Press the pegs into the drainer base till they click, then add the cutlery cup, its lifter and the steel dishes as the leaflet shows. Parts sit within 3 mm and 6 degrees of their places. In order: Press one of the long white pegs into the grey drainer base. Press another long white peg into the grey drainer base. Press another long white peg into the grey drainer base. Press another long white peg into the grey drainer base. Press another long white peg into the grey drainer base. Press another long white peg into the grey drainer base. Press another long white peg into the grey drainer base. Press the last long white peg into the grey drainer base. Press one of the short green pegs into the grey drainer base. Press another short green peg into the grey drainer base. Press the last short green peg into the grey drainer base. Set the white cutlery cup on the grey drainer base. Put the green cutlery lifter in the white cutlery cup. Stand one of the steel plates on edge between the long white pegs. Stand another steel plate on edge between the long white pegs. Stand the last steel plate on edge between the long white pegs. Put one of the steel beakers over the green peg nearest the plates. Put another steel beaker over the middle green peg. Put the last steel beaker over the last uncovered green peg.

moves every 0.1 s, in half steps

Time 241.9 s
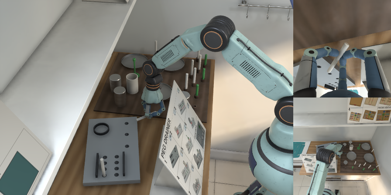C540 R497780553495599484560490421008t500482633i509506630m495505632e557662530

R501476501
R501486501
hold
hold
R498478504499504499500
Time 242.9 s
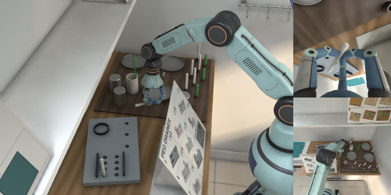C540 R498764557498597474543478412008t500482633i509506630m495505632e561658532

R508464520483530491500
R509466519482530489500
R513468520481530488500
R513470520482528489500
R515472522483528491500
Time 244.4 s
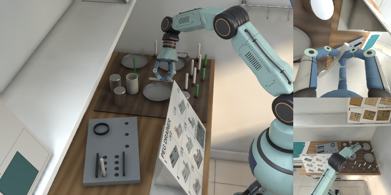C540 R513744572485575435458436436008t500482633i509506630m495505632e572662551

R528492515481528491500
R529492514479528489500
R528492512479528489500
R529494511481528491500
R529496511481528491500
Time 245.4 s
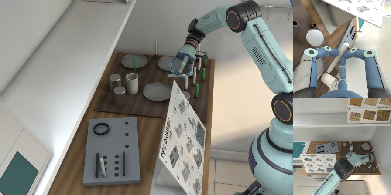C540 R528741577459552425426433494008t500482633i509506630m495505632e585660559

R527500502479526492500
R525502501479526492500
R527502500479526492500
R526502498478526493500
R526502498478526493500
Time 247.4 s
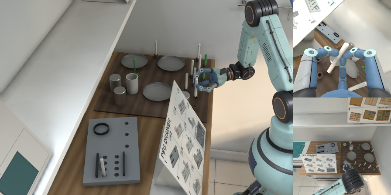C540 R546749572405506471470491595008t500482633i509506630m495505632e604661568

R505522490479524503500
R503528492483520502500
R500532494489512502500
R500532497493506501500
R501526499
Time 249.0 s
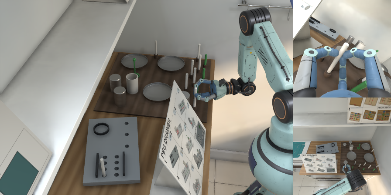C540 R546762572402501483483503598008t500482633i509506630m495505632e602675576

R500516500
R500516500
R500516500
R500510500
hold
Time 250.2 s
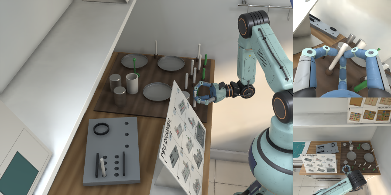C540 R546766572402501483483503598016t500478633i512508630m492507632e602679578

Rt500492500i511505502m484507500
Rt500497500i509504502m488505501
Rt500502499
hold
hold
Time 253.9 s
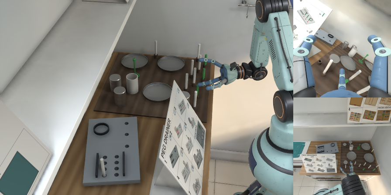C540 R556741573402502482482500598135t500424647i566538647m435538647e613655566

R497502500516482496500t500510500i491495500m510494500
R496504501519478496500t500504500i491494500m510494500
R496504501523474498500t500503500i491494500m510494500
R496502501526474498500t500504500i491494500m510494500
R494504500526472498500t500506500i491495500m510494500
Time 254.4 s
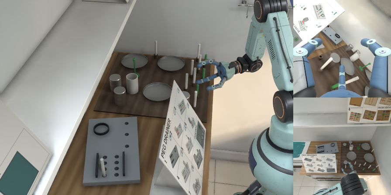C540 R555742573408510463461483591105t500437647i552530647m450529647e611655565

R494504500524472500500t500507500i490495500m510494500
R494504503524474500500t500508500i490495500m510494500
R493502501524474500500t500508500i490494500m510494500
R493502498526474498500t500509500i490494500m510494500
R494504500527476497500t500508500i490494500m511494500
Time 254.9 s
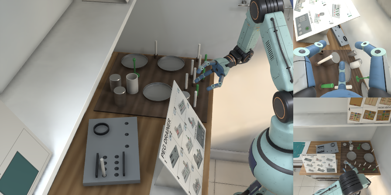C540 R554743572420522444440464571075t500448647i538522647m464521647e607654564

R494504500527476494500t500510500i489494500m511494500
R496502498526476493500t500512500i489494500m510495500
R496500498527478491500t500512500i495497500m505497500
R494502500529480490500t500513500i495497500m503498500
R494502500529480487500t500504499i497498499m502499499
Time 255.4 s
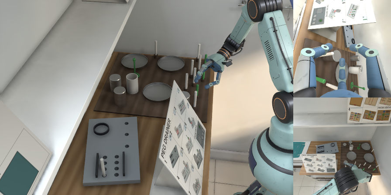C540 R553745572435543437424453545047t500465647i526515647m475514647e603650558

R494500500529480487500t500508497i486492495m512493495
R496500498529480487500t500505500i498499500m501500500
R494500497527480488500t500509498i491495497m508495497
R496502498524478497500t500516495i485491492m515491492
R496504498520472506500t500500501i504502501m496502501
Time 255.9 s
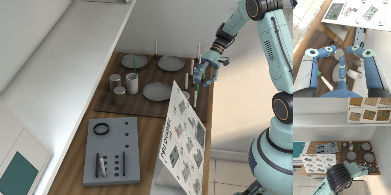C540 R552746571453564440414452517022t500477644i515509643m485509643e599644550

R496504498515470511500
R494502500514470512500
R497502500515468513500
R496504498517470512500
R496504498518470508500m499501501
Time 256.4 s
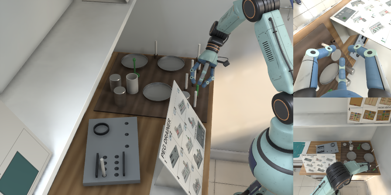C540 R551747571463569438420442484037t500473647i523513646m477513646e596645550

R496502498518468508500
R496502498518470508500
R496502498520470506500
R496502498521468505500
R496502498520468504500
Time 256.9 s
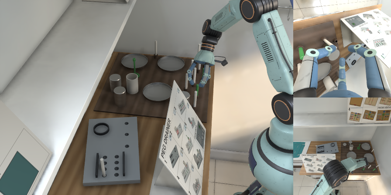C540 R551748571476578442433443451038t500473647i523513646m477514647e593644546

R497502497520470504500
R496502498520470504500
R496502498518470502500
R497502497518470502500
R497502497521468502500
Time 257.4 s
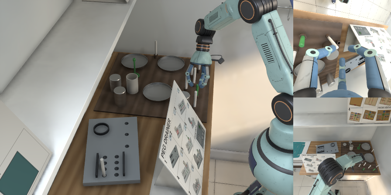C540 R550749570489587452453453425038t500473647i523513646m477514647e591641541

R497502497521468502500
R496502498520470501500
R497502497520470501500
R497500497520468501500
R497500497520468501500
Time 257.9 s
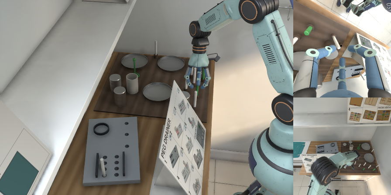C540 R550749570500595468480468407038t500473647i523513646m477514647e590638534

R497502497520470504500
R497502497520468504500
R497502497518470502500
R497502497520470504500
R500502497518468505500
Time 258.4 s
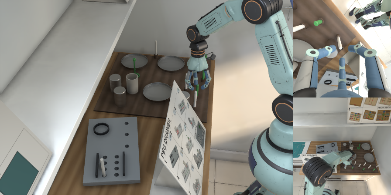C540 R549750570504599486509486401038t500473647i523513646m477514647e590634527

R500502497517470506500
R499502499515474505500
R499502499513478505500
R500506497508486503500
R500510500504494502500
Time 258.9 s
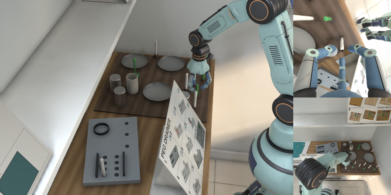C540 R549751570501600499531499405038t500473647i523513646m477514647e592631522

R500508500501498501500
hold
hold
R500510500t500506500i495497500m505497500
R500522500t500513500i490494500m511494500
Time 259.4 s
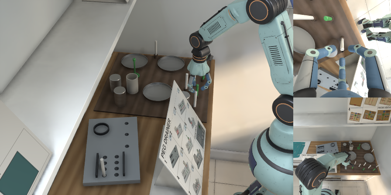C540 R549753570500600500532500405036t500474647i522513646m477513647e592632523

R500526500t500513500m511494500
R500524500t500511500i490494500m510494500
R500522500t500508496i490494495m510494494
R500518500t500503500i496498500m504497500
Rt500507497i492496496m509495496
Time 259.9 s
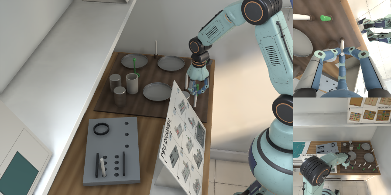C540 R549759570500600500532500405008t500488646i511506645m489506645e589634525

Rt500513494i485492491m516491491
Rt500520488i476486482m525486481
Rt500516491i480489486m521488485
R500502500t500514492i482490488m519490487
Rt500513493i483491490m517491489
Ri484491490
Rt500512493
R500498500i485492491m516492490
R500484500t500512494
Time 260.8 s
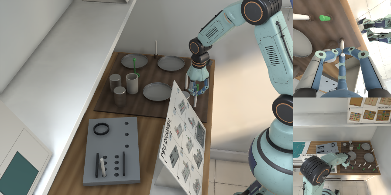C540 R549759570500600500532500405006t500490646i510505646m490506646e589634525

R499466501
R495460515504500496500
R486462532509502495500
R464462547512504492500
R443460550513506491500t500511494i485493491m515492491
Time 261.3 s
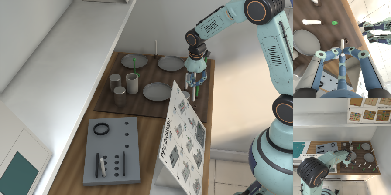C540 R545749576504600505531504405006t500490646i510505646m490506646e590633524

R418464532513506493500i486493491
R404470505509508498500m514492491
R402480476504508502500
R404488455498506504500
R412494437497504506500
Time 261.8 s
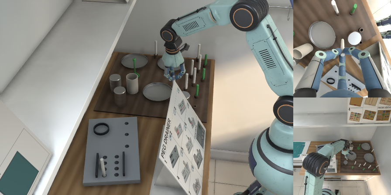C540 R521742575507599511524509403006t500490646i510506645m490506646e578639524

R419496427495504507500
R427498418494506505500
R431500414494506505500m515492491
R436502413494504505500
R441502410494504505500
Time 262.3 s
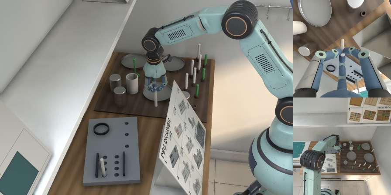C540 R501742553503600507519506402006t500490646i511506645m490506646e570642517

R443502406494504505500
R447502404496504504500
R449504403496504504500
R451504403496504504500
R453506399497504503500
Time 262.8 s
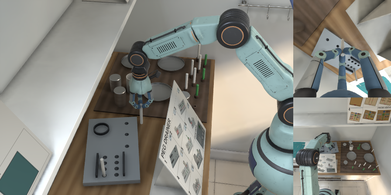C540 R486743526500600503515503401006t500490646i511506645m490506646e564645507

R456506402497506503500
R456506399
R457510401497504503500
R457512398496504501500
R460514401497504500500
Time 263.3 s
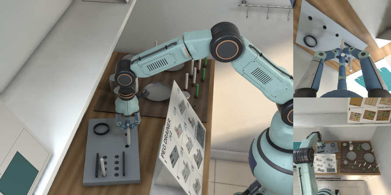C540 R474745499499600502511502401006t500490646i511506645m490506646e556652497

R462518399497504500500
R464520402497506500500
R469522414
R477522431499502499500
R486522456499502499500
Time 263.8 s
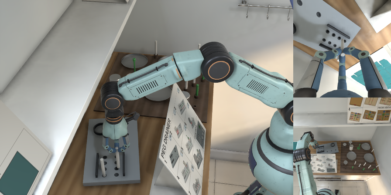C540 R465750474500600501507501400006t500490646i511506645m490506646e548663485

R492522480
R497512494
R501504499499500501500
hold
Ri485494492m516493491
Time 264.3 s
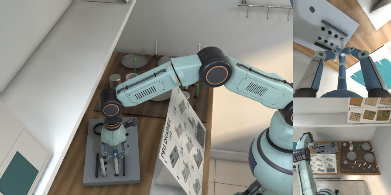C540 R464753471500600500506500400006t500490646i511506645m490506646e547665484

R499502501
R496506501
R494512500501500499500
R494514500
R497514500
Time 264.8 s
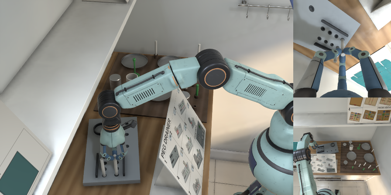C540 R463755471501600501506501400007t500490646i511506646m490506646e545668484

R500512500
R500512500
hold
hold
hold
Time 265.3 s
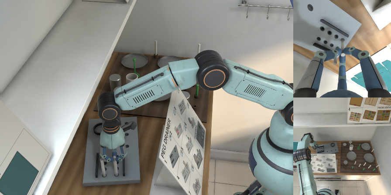C540 R463757471500600501506501400006t500490646i510506646m490507646e545668484

R500512500
R500520500
R500522500
R500524500
R500528500i485493491m516492490
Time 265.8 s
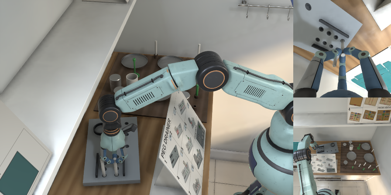C540 R463760471500600500506500400006t500491645i510506645m490507646e544669484

R500526500
R503526500t500512493i484491490m516490489
R501524501501500499500t500513493i482489489m518488488
R500524500t500516491i479488486m521487485
Rt500518490i476487484m524485483
R500522500t500514492i481489488m519488487
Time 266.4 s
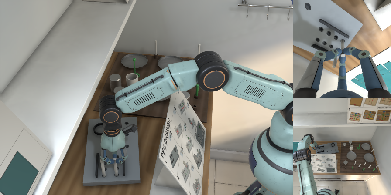C540 R463760471499600501506501400005t500491645i510506644m491506645e544669484

R500516500t500505498i493496497m507496497
R500510500t500499500i501500500m499501500
R500508500t500497500i503502500m497502500
R500504500t500495500i504503500m496502500
Rt500484501i513508501m488507501
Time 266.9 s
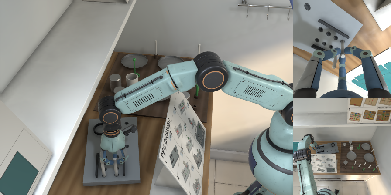C540 R463761471500600501506501400014t500487645i514508645m487508645e544670484

R500492500t500484501m488507501
R500482500t500489501i508505502m491505501
R501468504
R508464523500504500500
R517464545500510500500
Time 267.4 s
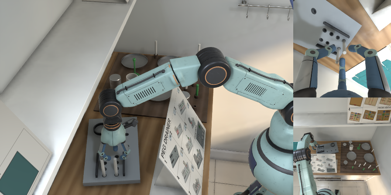C540 R464754475500600501504501400038t500473646i524514647m477514646e546666485

R526466569500516497500
R533472586502520496500
R537478596502522496500
R540480596502524496500
R542484595502524493500
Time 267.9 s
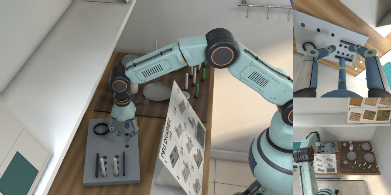C540 R474747499503600501484502401038t500473646i523514647m477514646e553655495

R543486599503524492500
R541490598503522492500
R544490598502522493500
R547490598502524493500
R546490594502524493500
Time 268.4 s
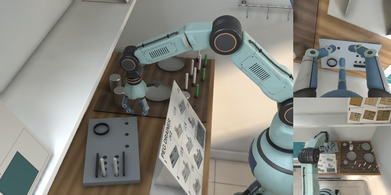C540 R487744526510599501463505407038t500473646i523514647m477514646e559650507

R547490595503522494500
R550494595502522496500
R553494596503522497500
R554494594503522500500
R556498590504520502500
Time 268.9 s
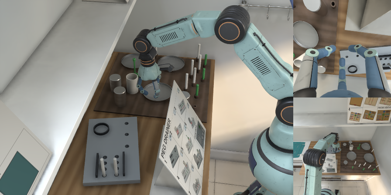C540 R501742552511599500444507417038t500473646i523514647m477514646e566647518

R559500590503520503500
R562502587504520504500
R564506587505520506500
R566508586504520507500
R567510585502520509500
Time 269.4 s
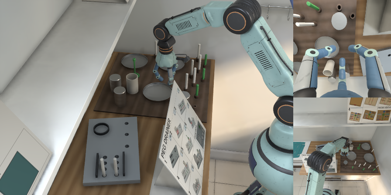C540 R518743576506600501429505430038t500473646i523514647m477514646e575643527

R568514582505518509500
R568516579505518509500
R569518578505518509500
R568520576505520509500
R560520565505518509500
